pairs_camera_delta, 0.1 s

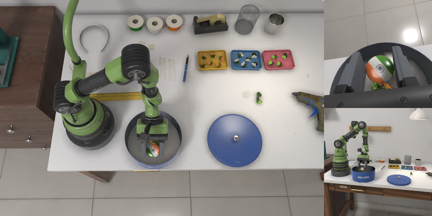R -29 138 830, 1 94 33, -100 1 0, 42. Camera 1689, 0 -37 -93

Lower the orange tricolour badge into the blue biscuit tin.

position x=+0 y=+16 z=+40 rotation rx=+0.0 ry=-0.1 rz=-0.1 grip=-2
